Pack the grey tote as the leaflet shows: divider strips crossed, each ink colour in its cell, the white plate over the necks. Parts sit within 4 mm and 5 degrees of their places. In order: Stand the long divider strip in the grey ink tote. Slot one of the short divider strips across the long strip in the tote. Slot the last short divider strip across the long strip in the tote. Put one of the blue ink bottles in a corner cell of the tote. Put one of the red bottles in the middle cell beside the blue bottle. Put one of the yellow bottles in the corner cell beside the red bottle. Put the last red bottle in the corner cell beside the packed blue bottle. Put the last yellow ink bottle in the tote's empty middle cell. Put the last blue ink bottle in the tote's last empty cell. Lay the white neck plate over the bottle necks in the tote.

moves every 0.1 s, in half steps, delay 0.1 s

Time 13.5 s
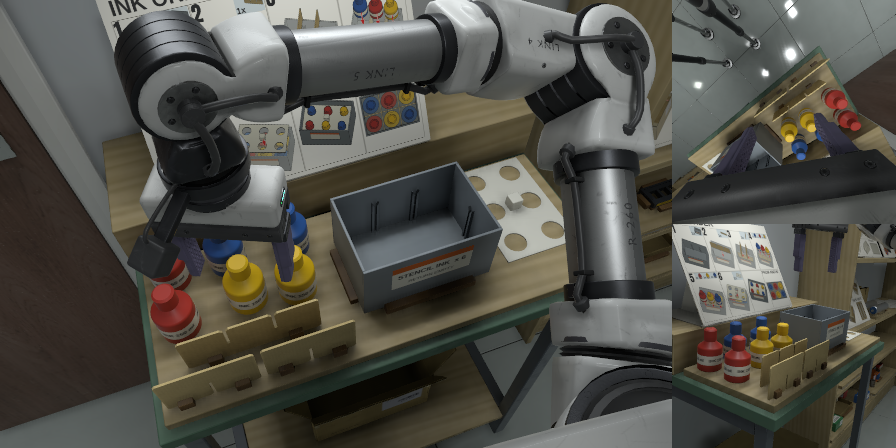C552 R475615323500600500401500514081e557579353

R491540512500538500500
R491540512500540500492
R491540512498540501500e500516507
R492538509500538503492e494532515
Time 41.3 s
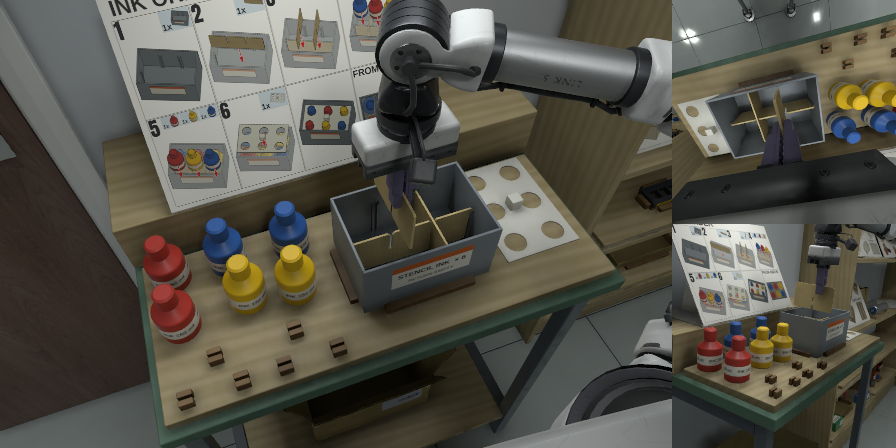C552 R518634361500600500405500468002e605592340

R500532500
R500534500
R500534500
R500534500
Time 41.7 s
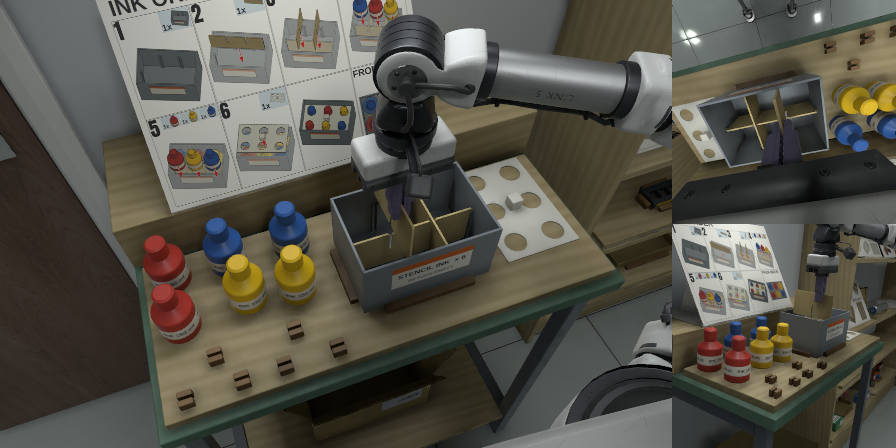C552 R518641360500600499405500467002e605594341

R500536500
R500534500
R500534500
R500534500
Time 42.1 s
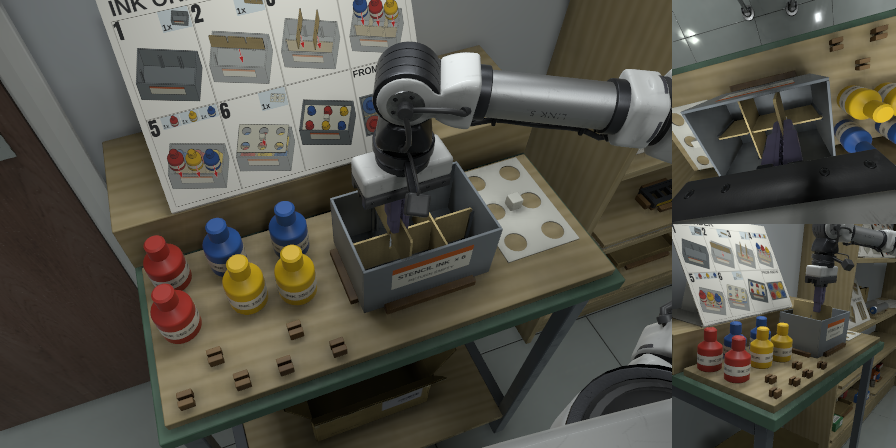C552 R518648360501600499405500467002e606598341

R500536500
R500534500
R500534500
R500534500
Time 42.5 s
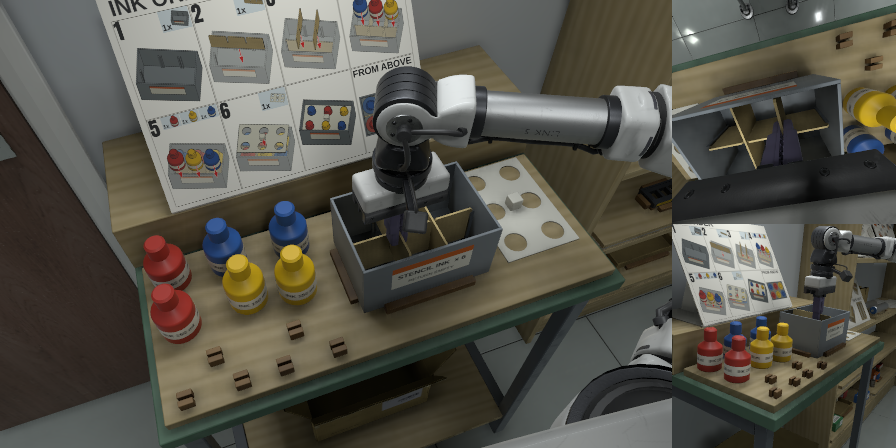C552 R518655360501600499405500467002e606602342

R500532500
R501524502
R500516500
R500508500
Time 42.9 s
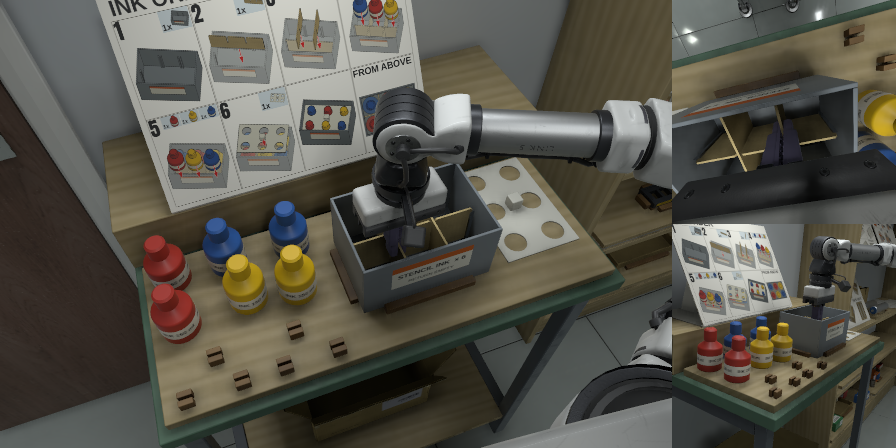C552 R518662360501600499405500467002e606605342

hold
hold
R500500500500500500516
hold
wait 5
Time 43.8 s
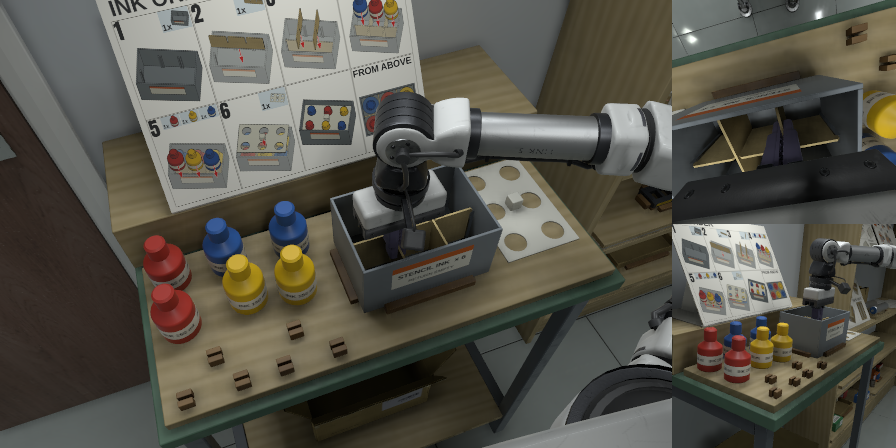C552 R518663360500600499405500467002e606605342

hold
hold
hold
hold
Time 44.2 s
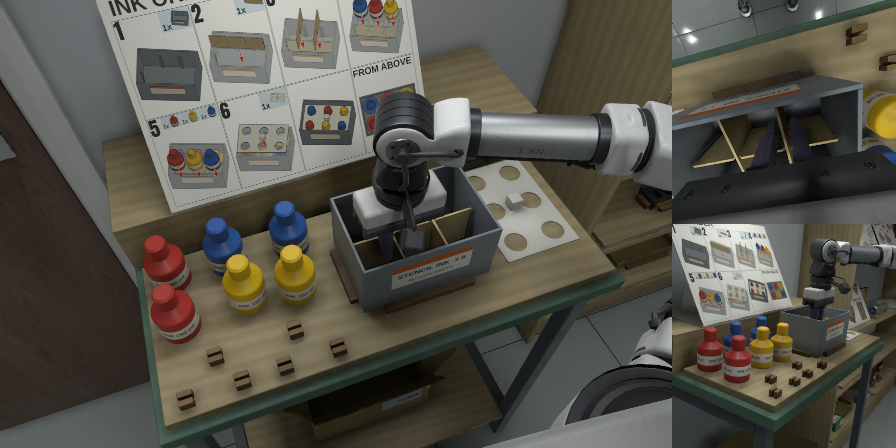C552 R518663360500600500405500467018e606605342

R500488500
R498470501500500500503
R488442504500504500500
R473424507500510500512
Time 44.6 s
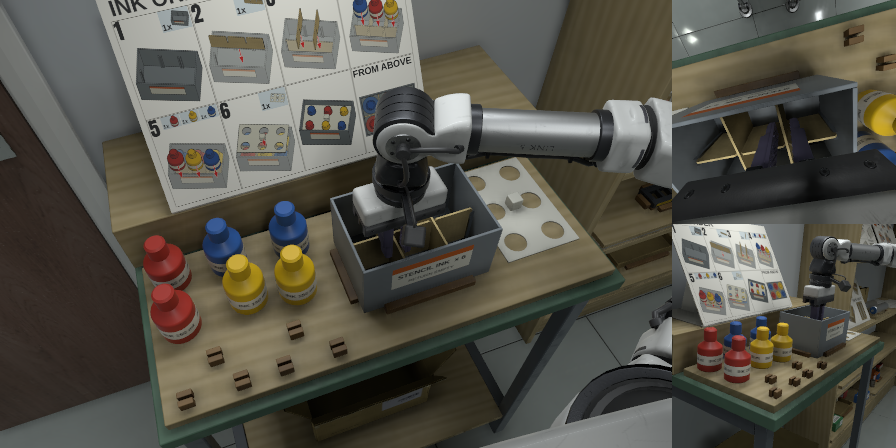C552 R518660361500600500405500467018e606604342

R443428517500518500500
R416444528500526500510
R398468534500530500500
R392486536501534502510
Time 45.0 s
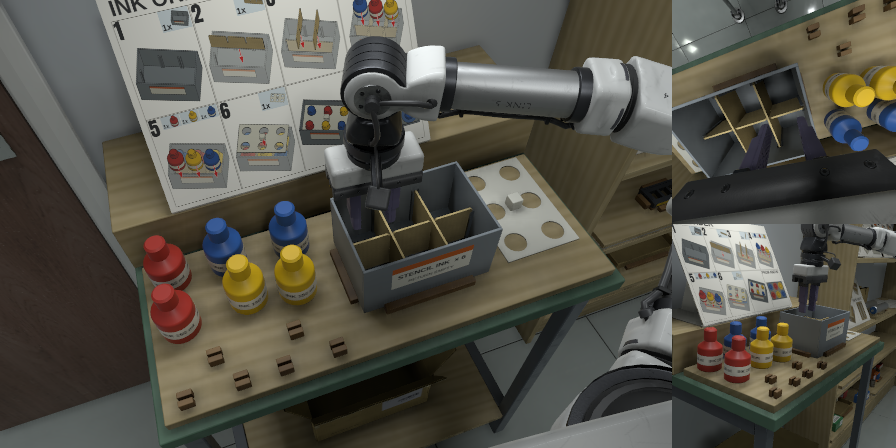C552 R508646364500600500402500479040e595595347

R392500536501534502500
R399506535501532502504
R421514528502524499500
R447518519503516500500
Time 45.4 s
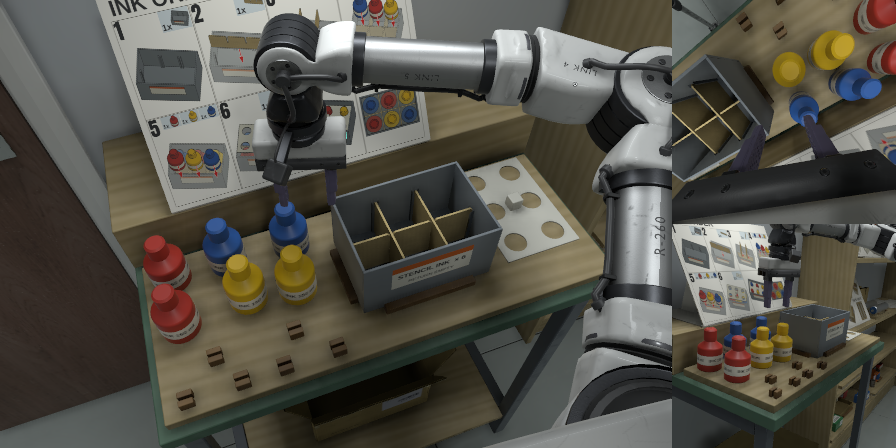C552 R486644371500600500400500503054e574592355

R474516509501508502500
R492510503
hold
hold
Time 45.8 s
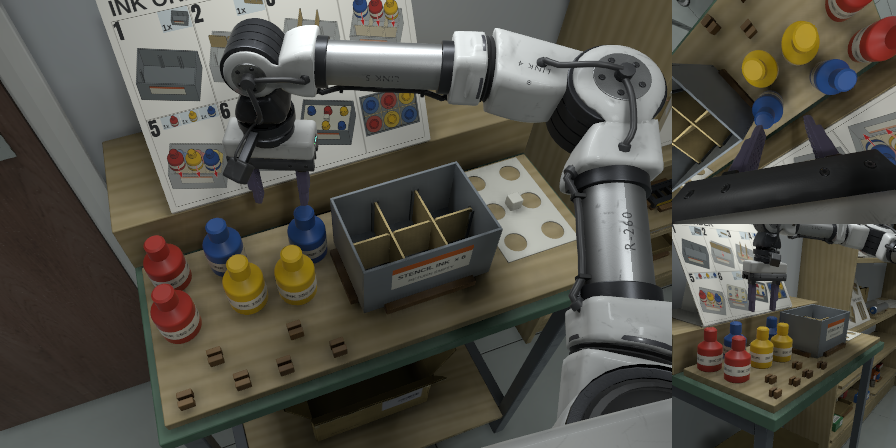C552 R478647374500600500401500510054e567593357

hold
R506498498500506500500
R512494496500514500500
R522494493500522500500
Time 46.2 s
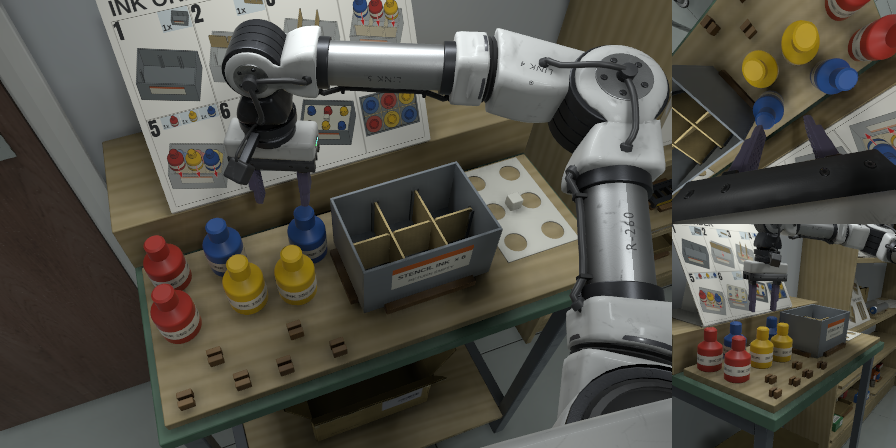C552 R479647374500600500401500513054e567593357

R528498491500528500500
R528502491500530500500
R522504493500526500500
R514504495500514500500
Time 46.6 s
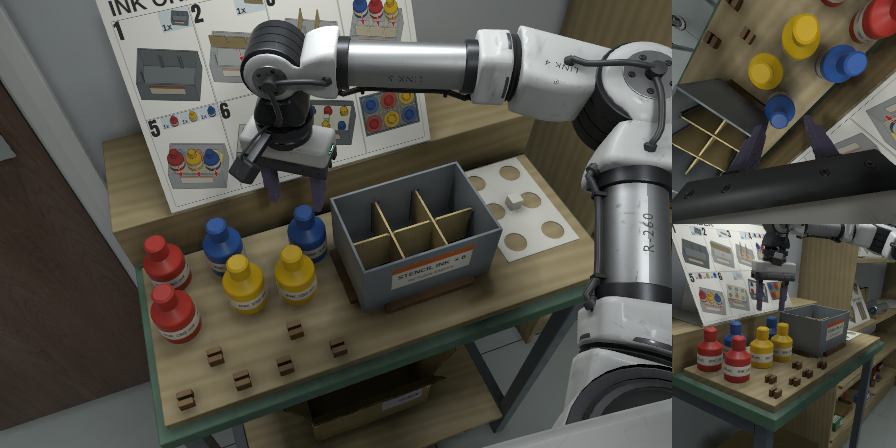C552 R484647372500600500405500532054e572591355

R506504498
hold
R500502500
hold
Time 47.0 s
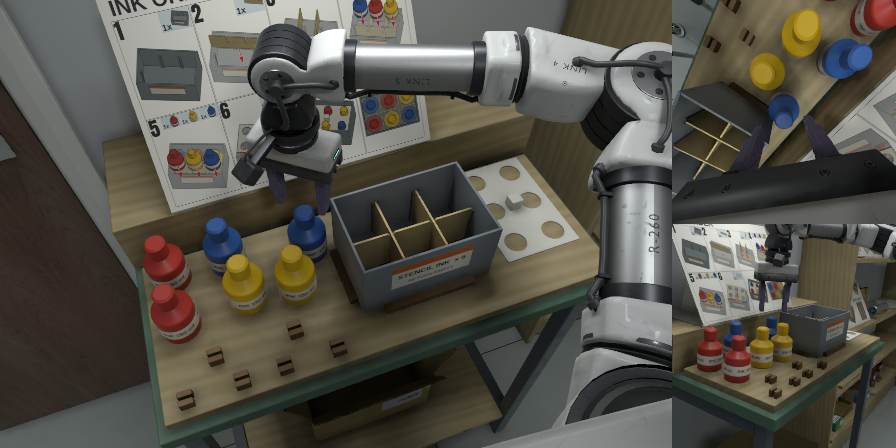C552 R486648371500600500407500536054e574591354

hold
R500508500500500500497
R500518500500500500491
R500534500
R498542501500500500488
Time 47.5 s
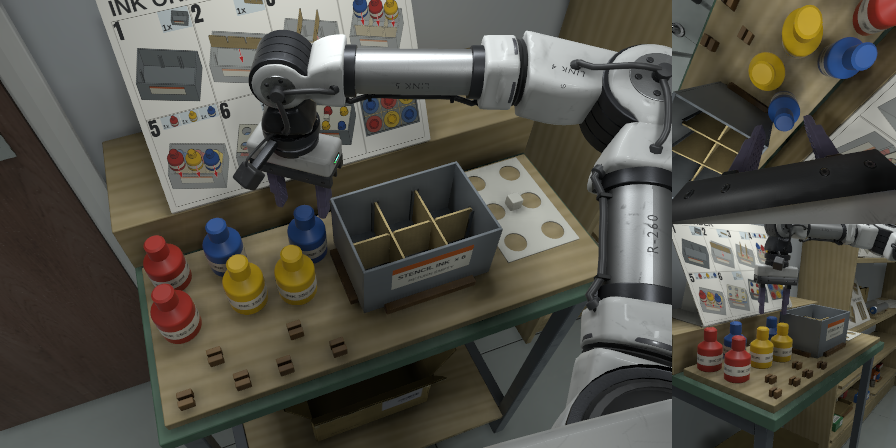C552 R486650372500600501407500536054e574592355

R498538501
R500526500
hold
R500504500
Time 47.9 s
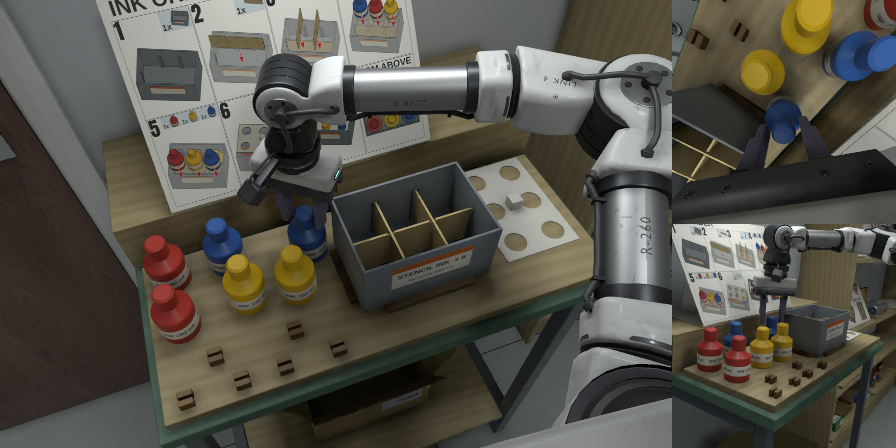C552 R486657371500600500407500536042e574595356

hold
R500500500500500500460
R500500500500500500460
R500500500500500500460
R500500500500500500463
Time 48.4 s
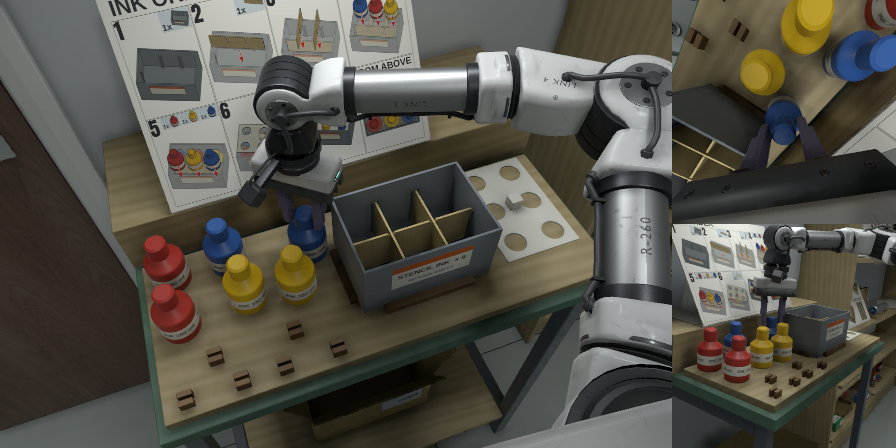C552 R486657372500600500407500536030e574595356

hold
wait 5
R500490500
R500476500
R500450500
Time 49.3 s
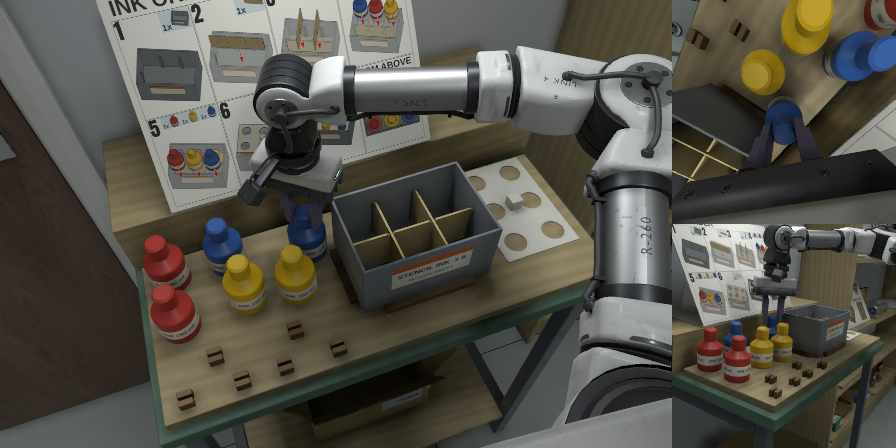C552 R486656372500600500407500536029e574595356

R500428500
R500410500
R502402499
R504398499
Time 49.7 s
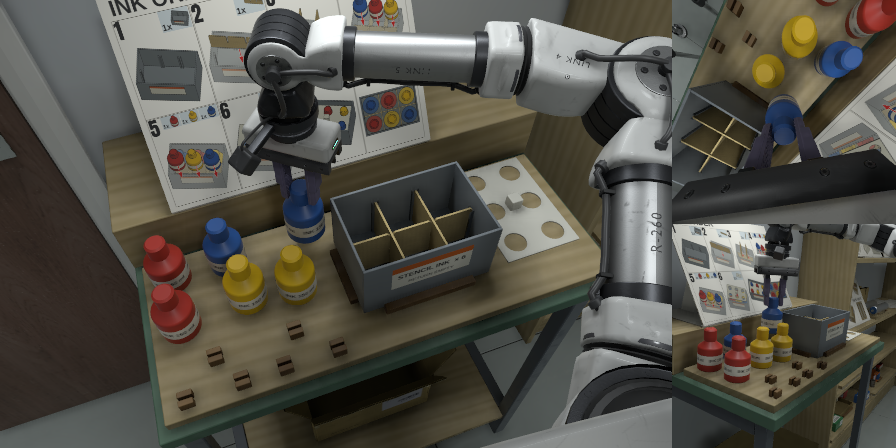C552 R486641372500600500407500536029e574589354

R512402499
R539422496
R570450493
R588484494
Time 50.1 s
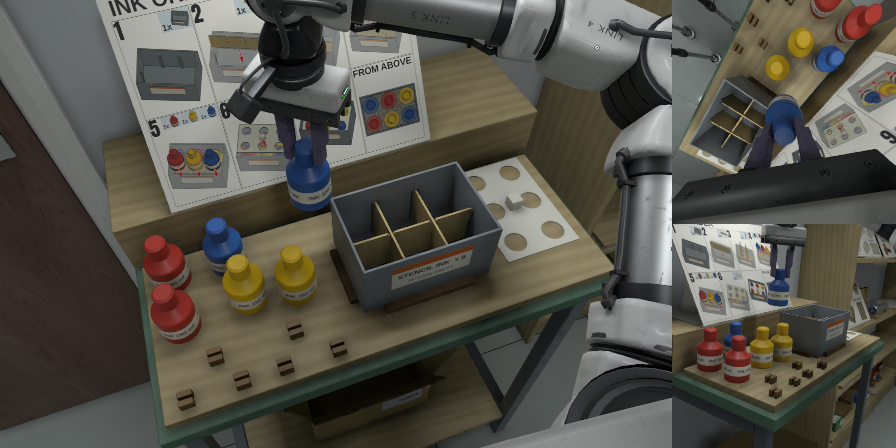C552 R489624371500600500407500536029e576581350

R585508494
R559526496e554512479
R529532496
R509524498
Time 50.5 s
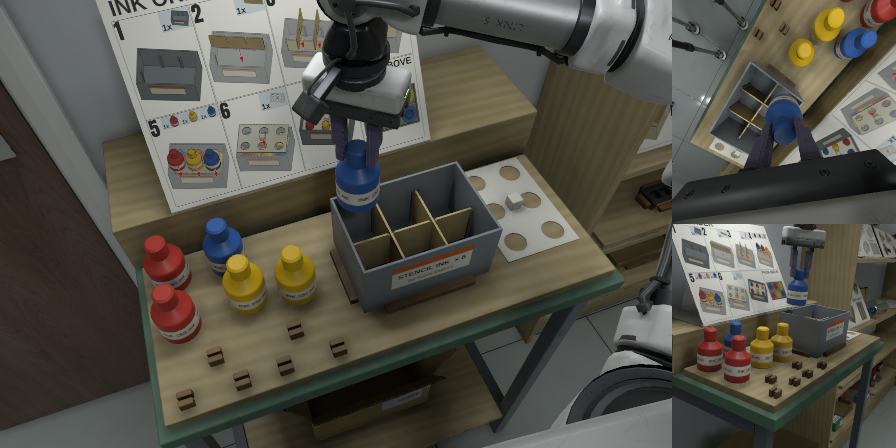C552 R506625370500600501407500536029e590582345

R501512502
hold
hold
hold
R499506498
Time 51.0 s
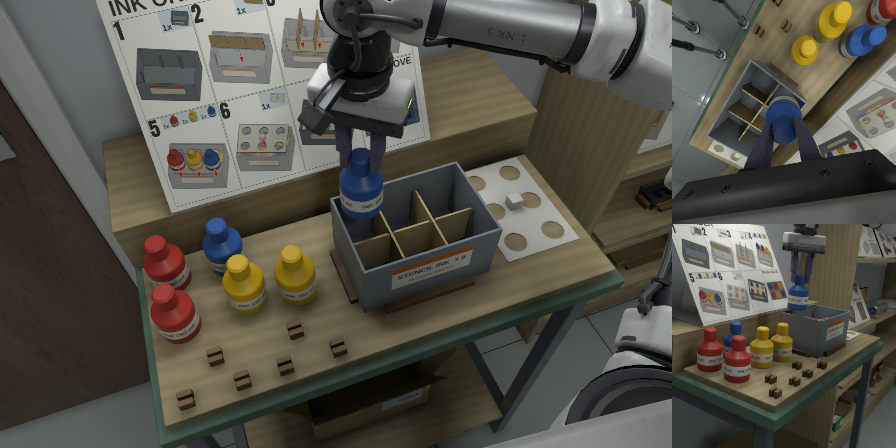C552 R506627370500600500407500536029e592583345

R499516498
R500528500
R501536502
R500540500
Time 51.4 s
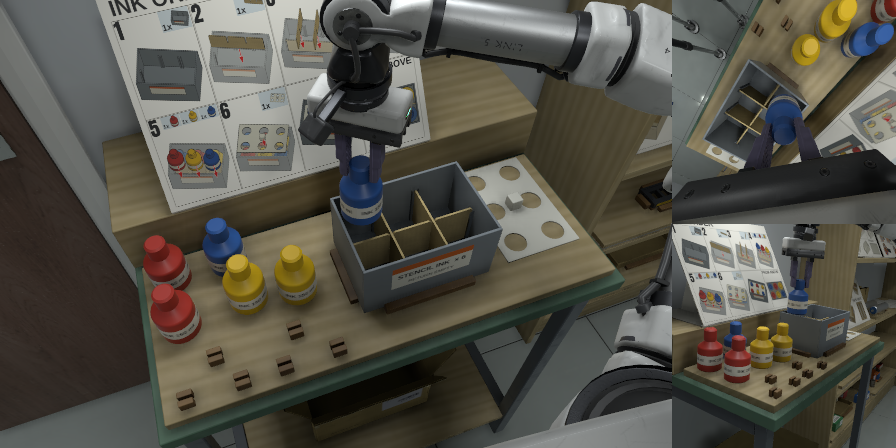C552 R506632370500600500407500536029e592585345

R502540499
R500540500
R500540500
R500540500
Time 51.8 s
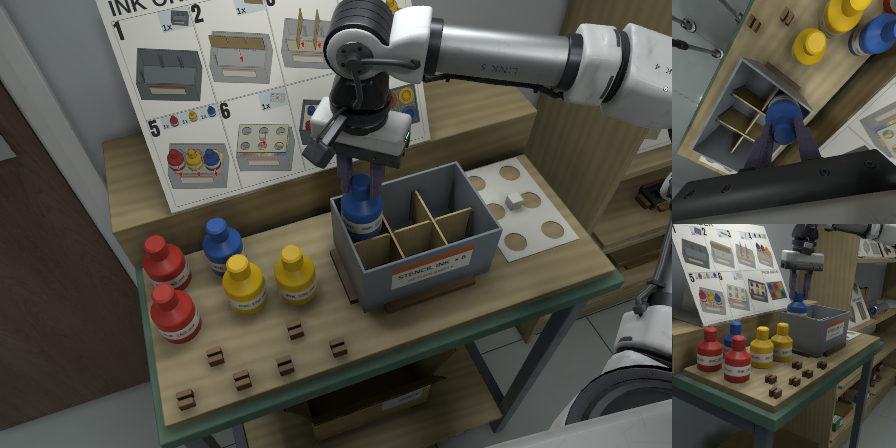C552 R506640370500600500407500536029e593589346

R500540500
R500540500
R500540500
R500536500
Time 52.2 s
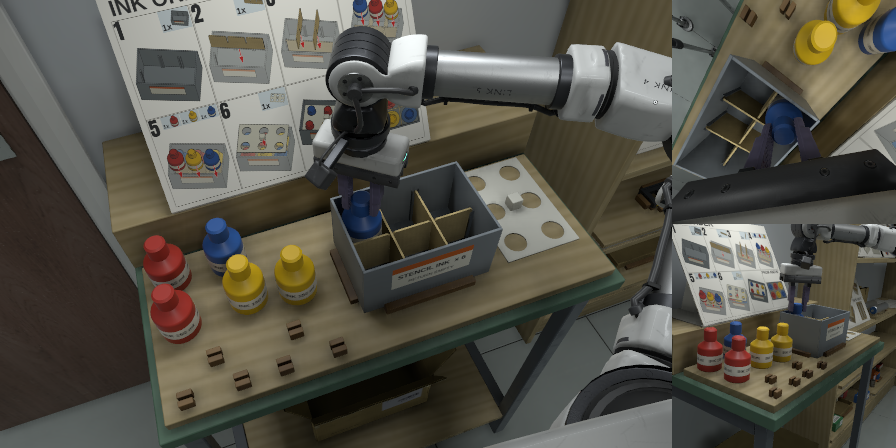C552 R506649370500600500407500536029e594593347

R500532500
R500526500
R500518500502500499510
R500508500502500499508
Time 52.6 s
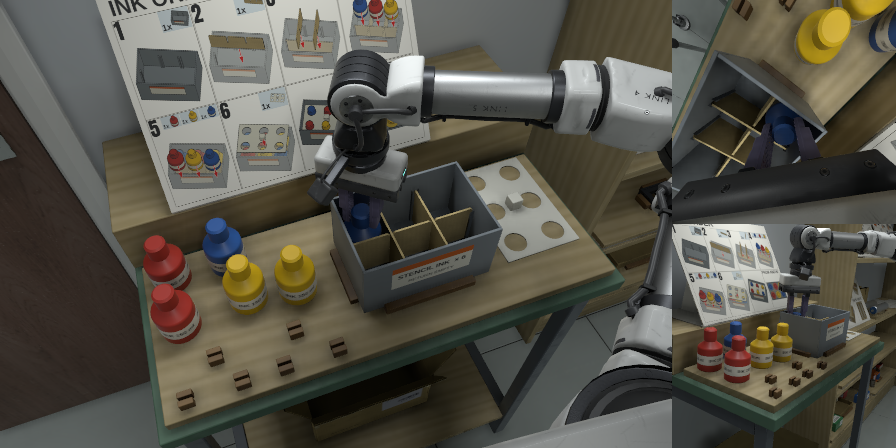C552 R506656370500600500407500536029e594596348

R500502500500500500500
hold
hold
hold
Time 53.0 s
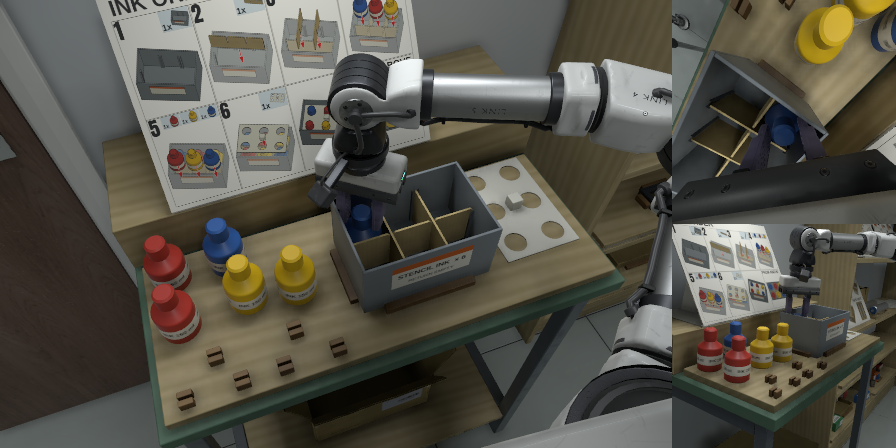C552 R506656370500600501407500536037e594597348

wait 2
R500490500
R500474500
R500450500
R494430499500500500503
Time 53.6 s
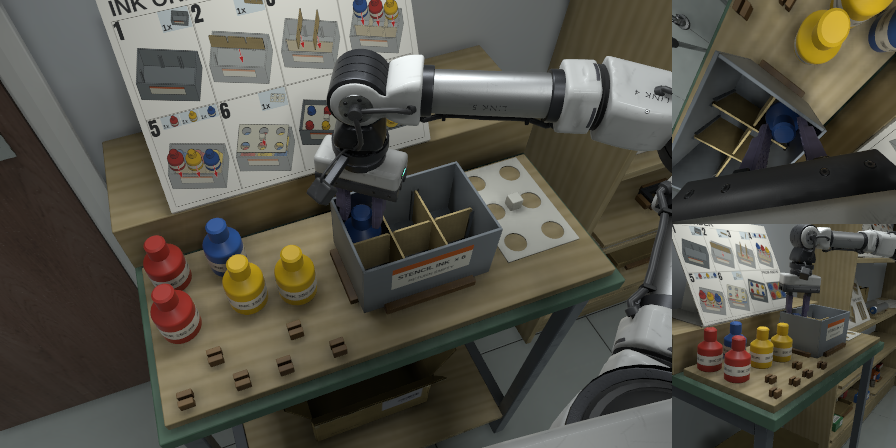C552 R506654370500600501407500536037e594595348

R468426494500498500500
R437436489500494500504
R410460487500490500500
R400480487500490500503
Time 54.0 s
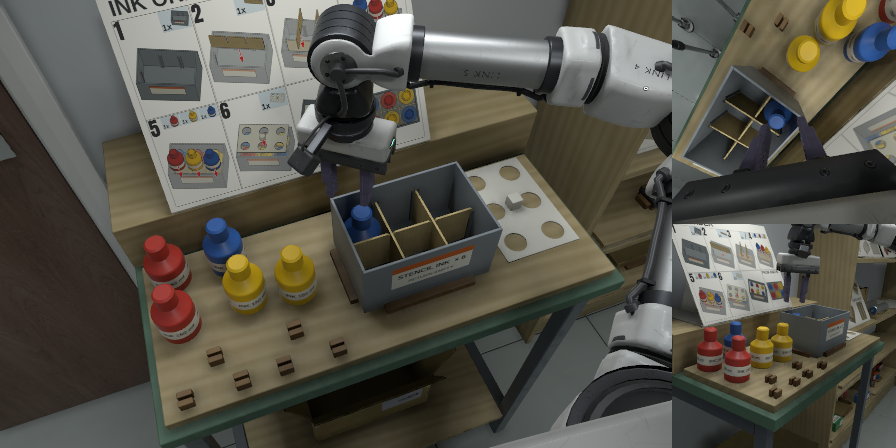C552 R500640369500600501406500534041e588589349

R395494486500490500500
R395498486500488500503
R394500484500488500500
R395502486500490500500
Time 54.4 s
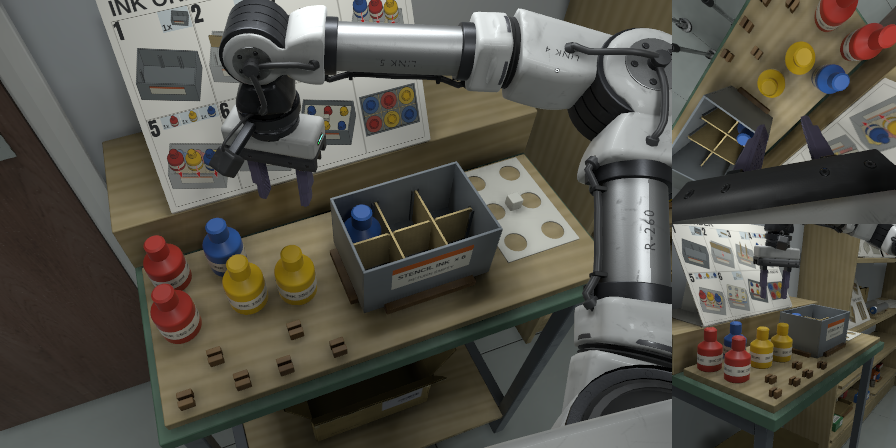C552 R479637366501600500404500526047e567587354

R395500486501490502500
R396500485501488502505
R395504483500488503500
R396510485498490501500
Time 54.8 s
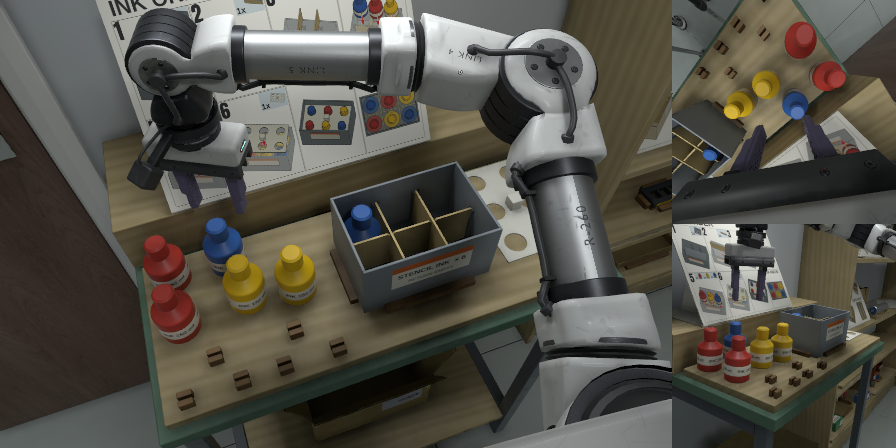C552 R457637363501600501402501519052e546587356

R403524487501490502500
R417536489501492502500
R447544492501494502500
R474542499
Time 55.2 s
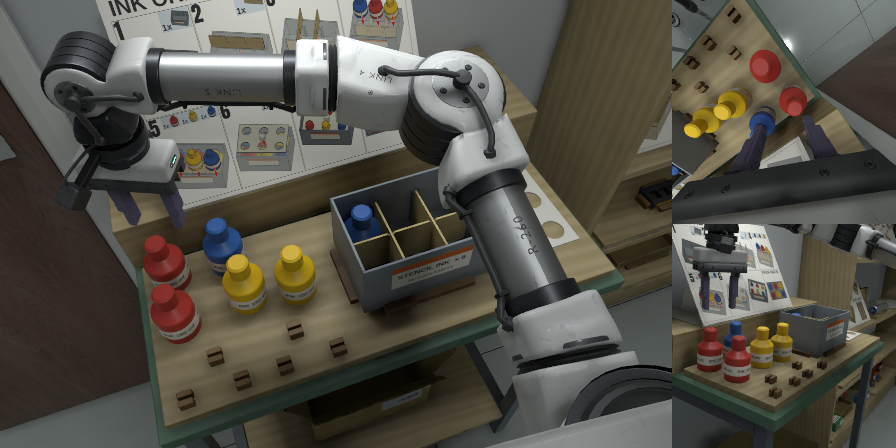C552 R439640360500600500401500512052e526591353

R493528500
R498512501
R500504500
hold
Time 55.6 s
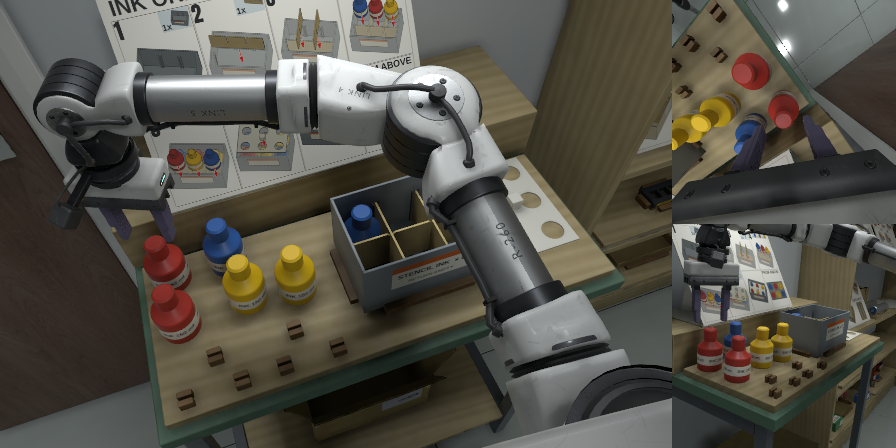C552 R433647360500600501401500510052e523595353

hold
hold
R500508500
R500518500500500500493
R500532500
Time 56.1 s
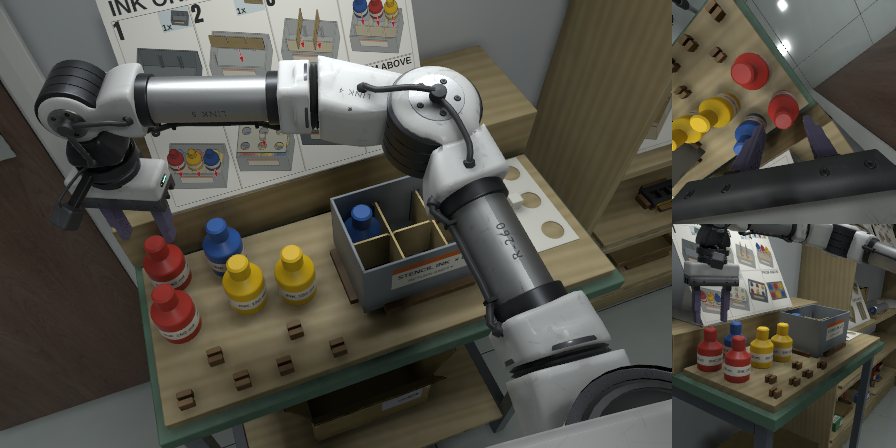C552 R433648360500600501401500510052e523595353

R500540500500500500490
R500538500
R500526500
R502512499
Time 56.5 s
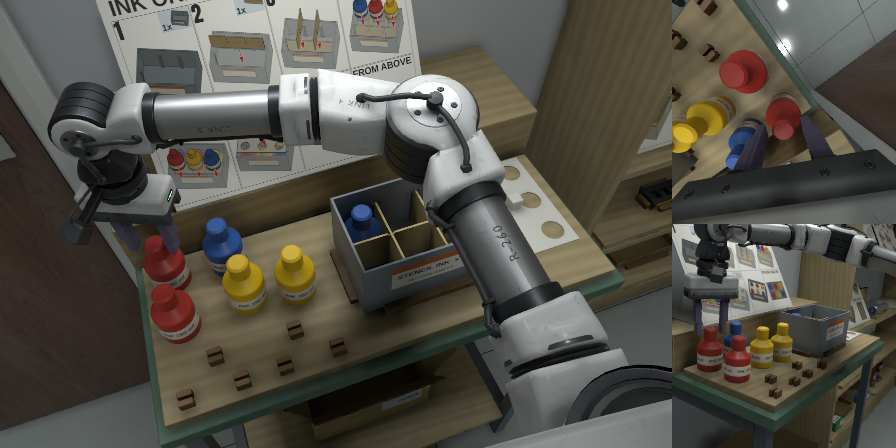C552 R433655360500600501401500510042e523598354

R500504500
hold
R500500500500500500460
R500500500500500500460
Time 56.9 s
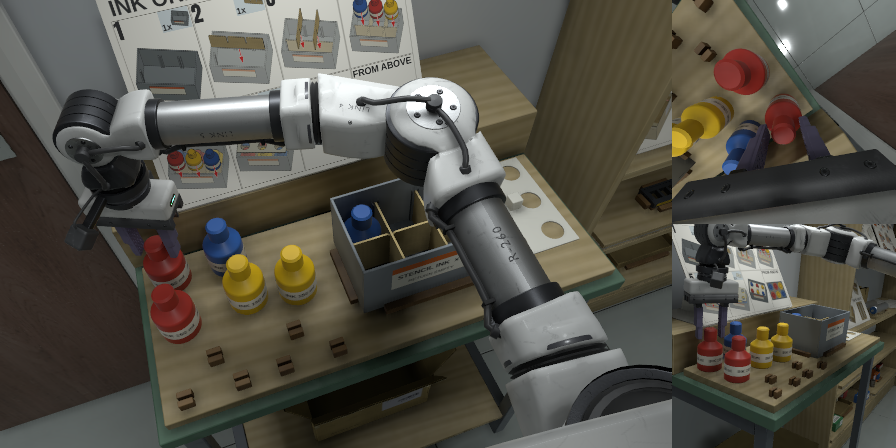C552 R433657360500600501401500510042e523599354

R500500500500500500470
hold
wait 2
R500486500
R500470500
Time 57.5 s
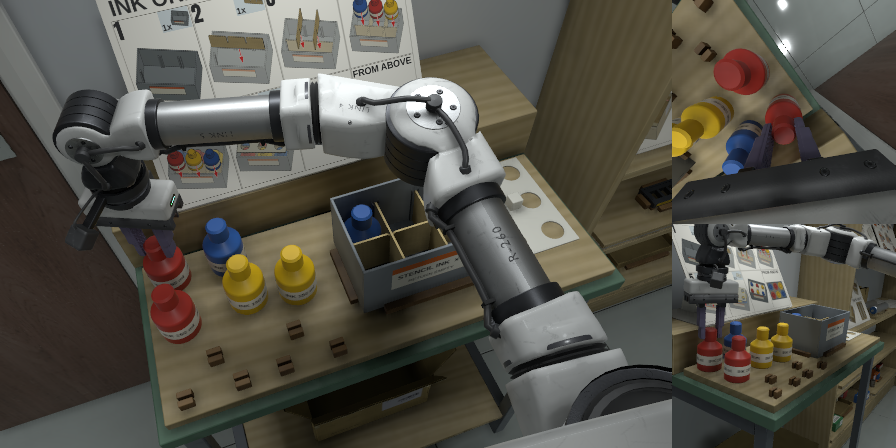C552 R433657360500600501401500510029e524599354

R504442499
R510418500
R521400504
R536400508
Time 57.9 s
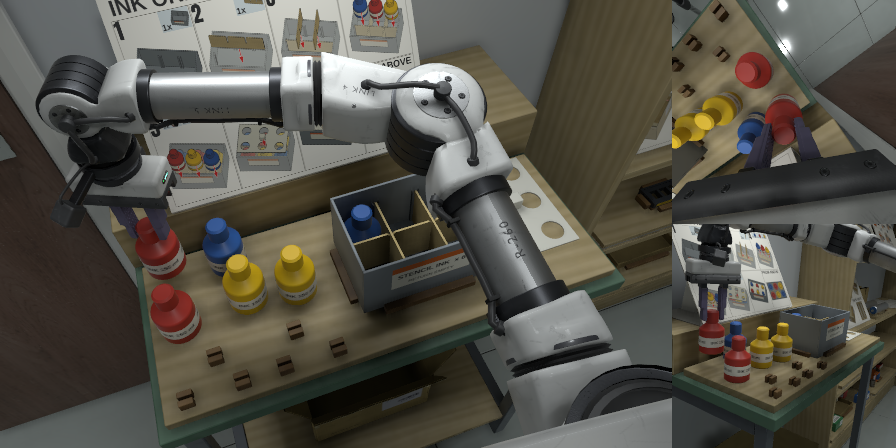C552 R435644360500600501401500510029e524594353

R561412512
R582432514
R598460517
R607482520e602482506
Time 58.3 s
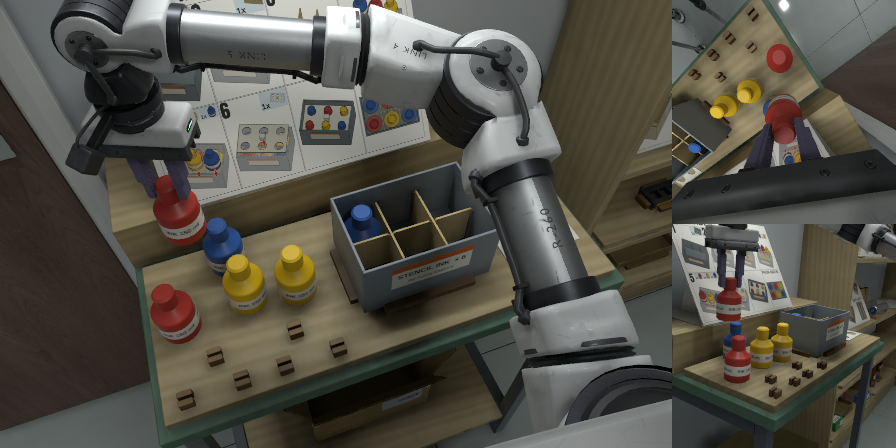C552 R448627362500600501401499511029e535585353

R613496521
R613500521
R613500521
R613500521
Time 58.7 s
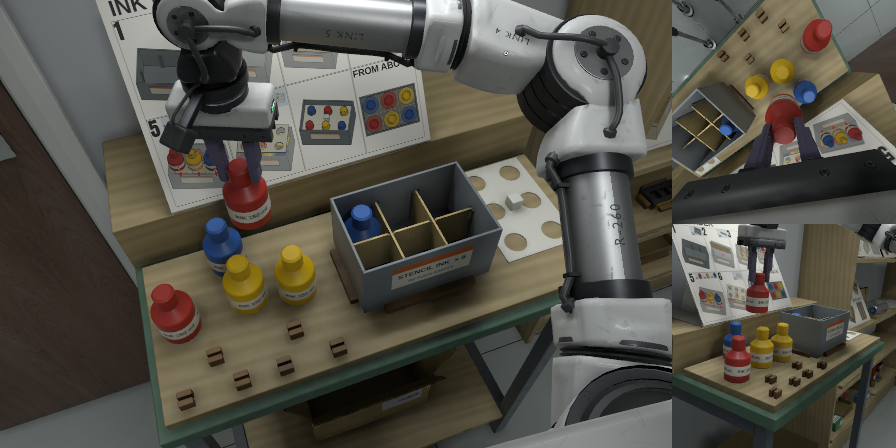C552 R471626366500600501401499510029e557583354

R612500519
R612502519
R613500521
R613500521
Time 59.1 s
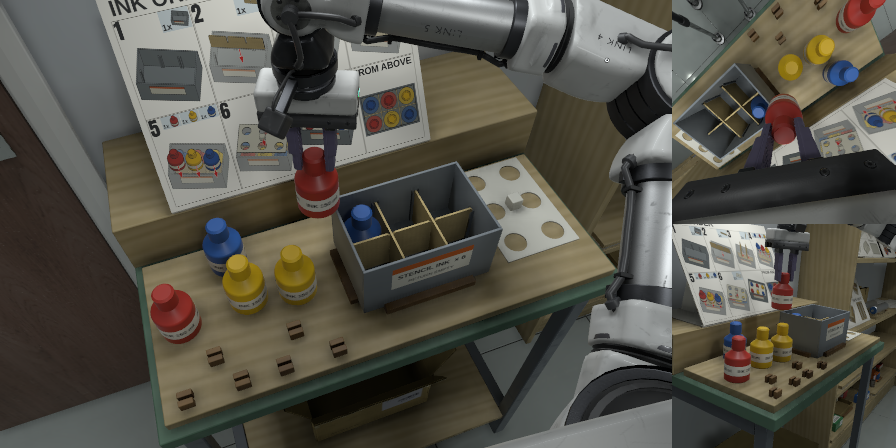C552 R495626371500600501401499511029e579585351

R607500520
R600500518
R581502515e559504466
R558502511e541502475
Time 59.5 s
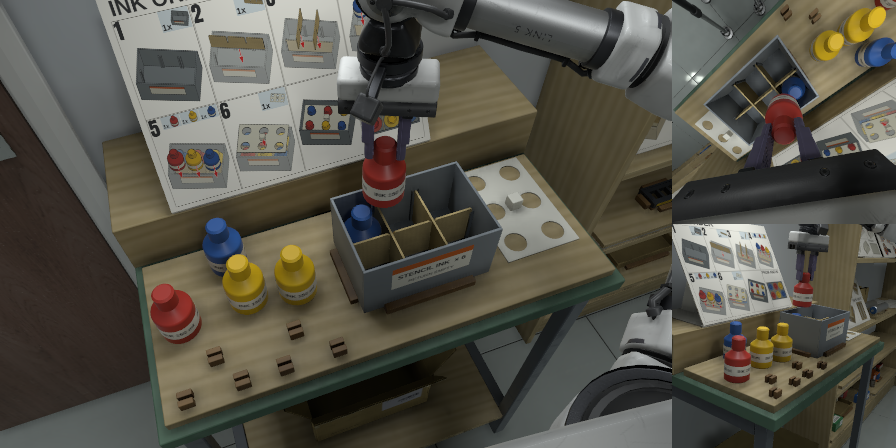C552 R517626374500600500401500510029e597588344

R529502506
R510504503
hold
hold
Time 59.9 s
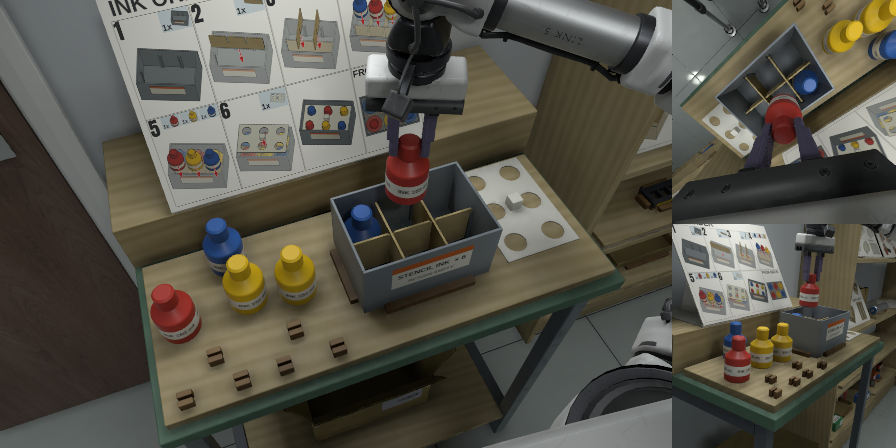C552 R522627376500600500401500510029e603589340

hold
R499506498
R499516498
R500528500
R501536502
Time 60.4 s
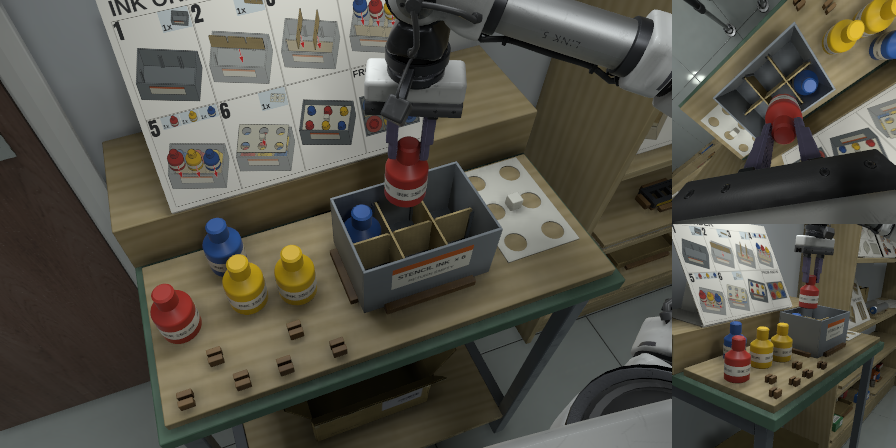C552 R522629375500600500401500510029e603590341

R500540500
R500540500
R500540500
R500540500
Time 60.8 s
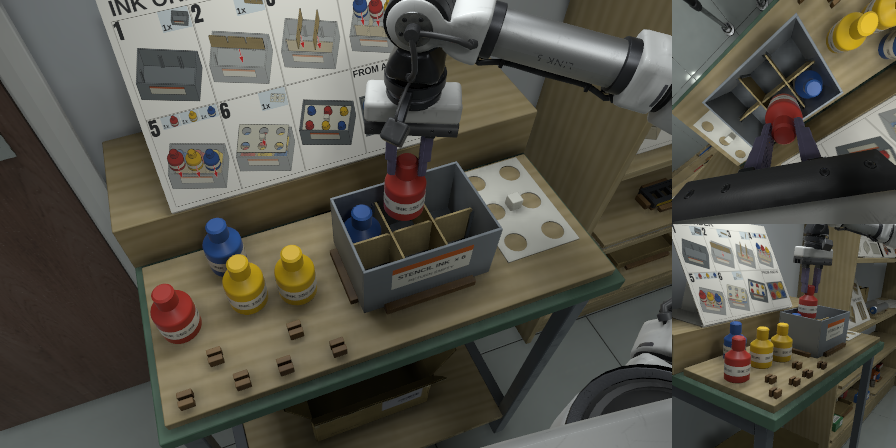C552 R522636375500600500401500510029e604594341

R500540500
R500540500
R500540500
R500540500
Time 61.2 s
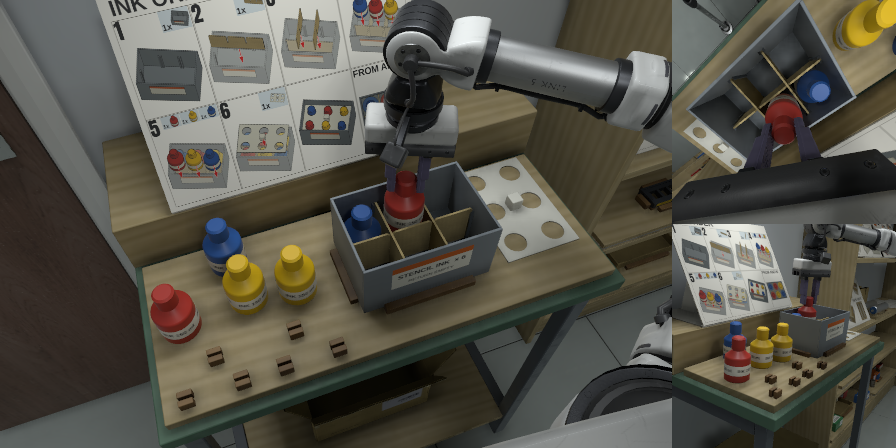C552 R522646376500600500401500511029e605598342

R502536499
R500534500
R500524500
R500518500502500499510
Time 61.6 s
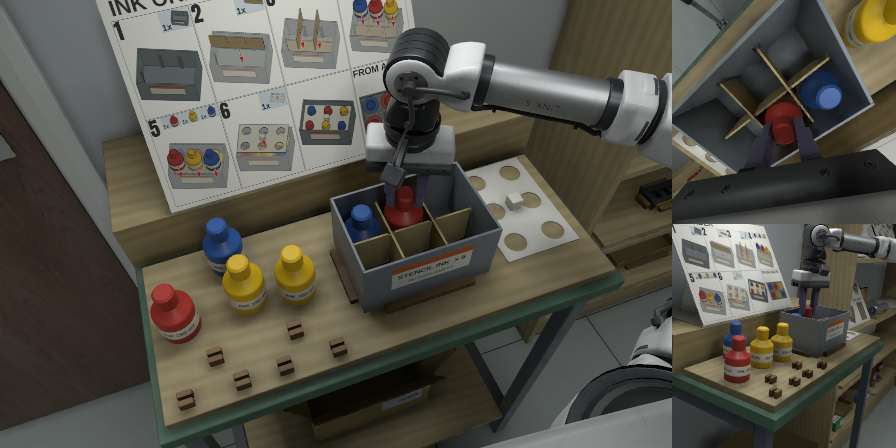C552 R522654376500600500401500510029e606602342

R500508500502500499508
hold
hold
hold
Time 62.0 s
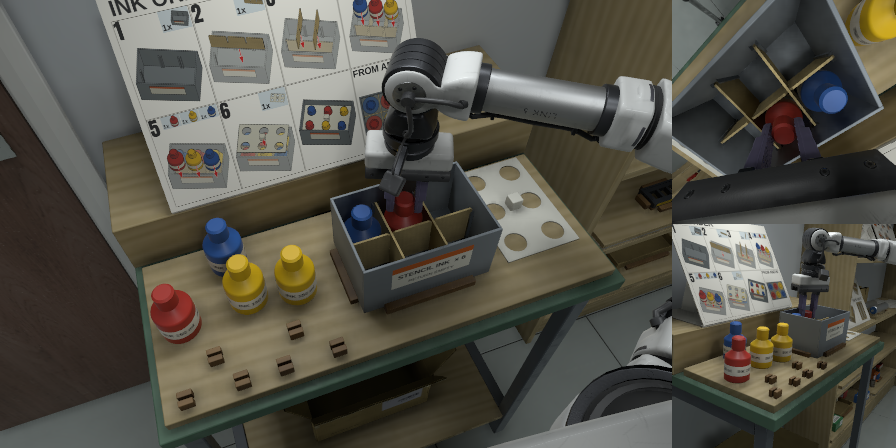C552 R522656376500600501401500510029e606603342

hold
hold
hold
R500486500
R499470498
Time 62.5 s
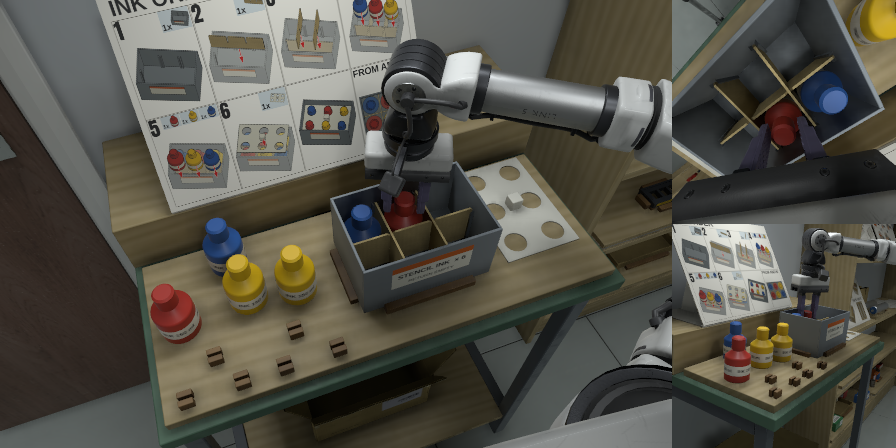C552 R522656376500600501401500510037e606603342

R492444496
R478428491500500500504
R446438478
R415464463499500498507
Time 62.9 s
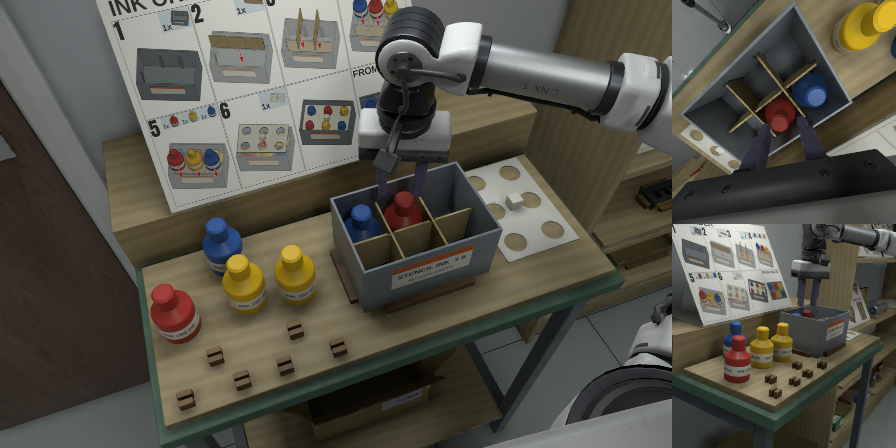C552 R519644374500600501401500511037e604598343

R398486456
R394496454498500501503
R395500453
R395500453500500500503
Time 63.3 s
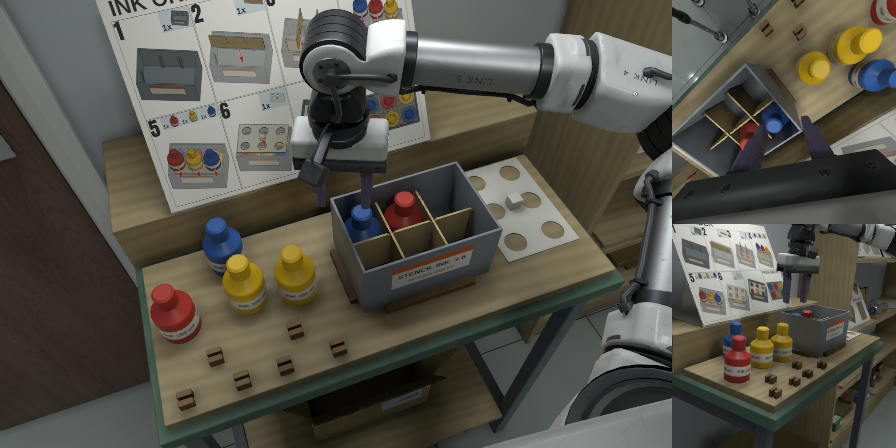C552 R498641365500600500401500510047e588592350

R394500454
R394500454501500502503
R398506456
R409514461
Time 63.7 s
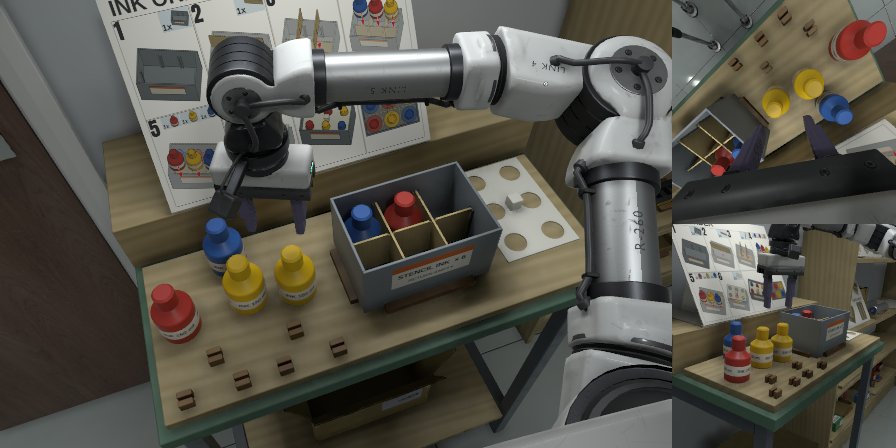C552 R476641356501600501401501511053e568590355

R434528472
R464536485
R486528495
R497512500
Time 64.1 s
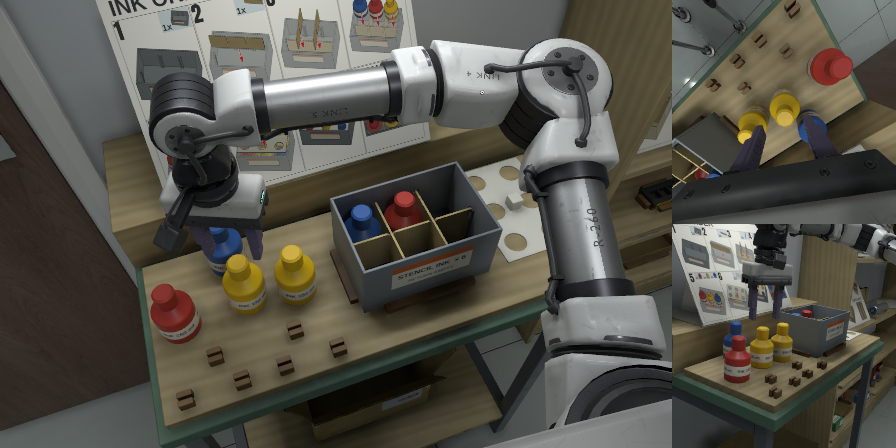C552 R464647351501600501401501511053e554591357

hold
hold
R500510500498500501497
R500520500498500501492
R500534500
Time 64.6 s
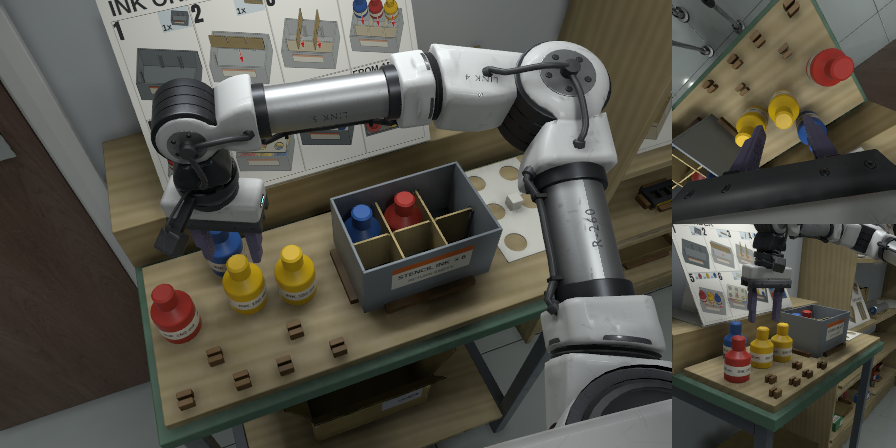C552 R464648351500600501401500511053e554592358

R502540499500500500489
R500536500
R500526500
R500512500
